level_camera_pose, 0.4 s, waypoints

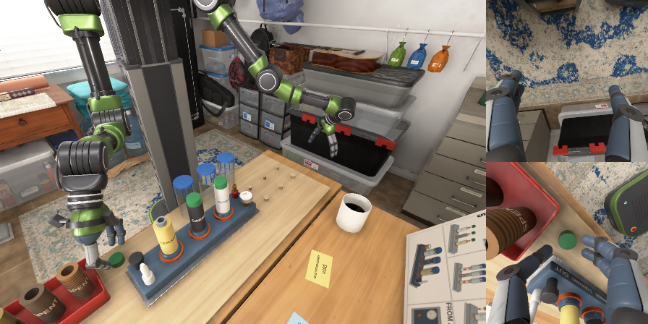R -320 484 305, 0 100 0, -9 0 100, 44, tips 0 -31 145, 12 30 147, -12 30 146. L 388 593 940, 0 100 0, -55 0 84, 126, tips 0 75 145, 12 -74 147, -12 -74 147. Base. Camera 1383, 0 59 81, 100 1 0
R420621326500600500491500600044t500500500i500500500m500500500 L597648485500600500445500584126t500500500i500500500m500500500 B500500500

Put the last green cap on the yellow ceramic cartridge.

R420627326500600500491500600036t500504500i500495500m500496500
